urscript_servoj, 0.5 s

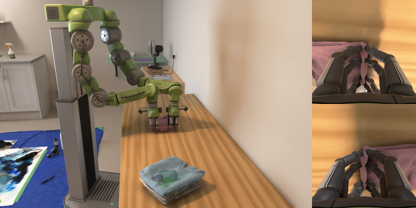R joints -23 -7 22 87 141 120 54, 431 -38 22, 4 6 -100, -31 95 5, 1, tips 18 -6 147, 18 11 146, -18 9 146, -18 -11 147. L joints -24 31 4 56 141 116 -86, 542 -3 23, -6 3 -100, 31 -95 -5, 2, tips 18 7 146, 18 -10 146, -18 -10 145, -18 9 147. Torso joints 784. Base. Camera 721 -1419 688, -19 92 -34, 98 20 -1
servoj([-0.3943, -0.1223, 0.3779, 1.5136, 2.4687, 2.1018, 0.9384]) # right
rq_move(253) # right
set_thumb([0.018, -0.006, 0.147]) # right
set_index([0.018, 0.011, 0.146]) # right
set_middle([-0.018, 0.009, 0.146]) # right
set_ring([-0.018, -0.011, 0.147]) # right
servoj([-0.4222, 0.5332, 0.0736, 0.9796, 2.4591, 2.0252, -1.5091]) # left
rq_move(252) # left
set_thumb([0.018, 0.007, 0.146]) # left
set_index([0.018, -0.010, 0.146]) # left
set_middle([-0.018, -0.010, 0.145]) # left
set_ring([-0.018, 0.009, 0.147]) # left
set_torso([0.784])
set_base([0.000, 0.000, 0.0000])

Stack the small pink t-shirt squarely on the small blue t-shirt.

servoj([-0.4148, -0.1576, 0.4502, 1.5618, 2.3737, 2.2264, 0.8829]) # right
rq_move(255) # right
set_thumb([0.018, 0.017, 0.135]) # right
set_index([0.018, -0.017, 0.130]) # right
set_middle([-0.018, -0.021, 0.129]) # right
set_ring([-0.018, 0.021, 0.129]) # right
servoj([-0.4109, 0.4858, 0.1495, 1.0464, 2.3906, 2.1747, -1.6052]) # left
rq_move(255) # left
set_thumb([0.018, -0.011, 0.136]) # left
set_index([0.018, 0.016, 0.131]) # left
set_middle([-0.018, 0.017, 0.130]) # left
set_ring([-0.018, -0.020, 0.130]) # left
set_base([0.000, 0.000, 0.0002])
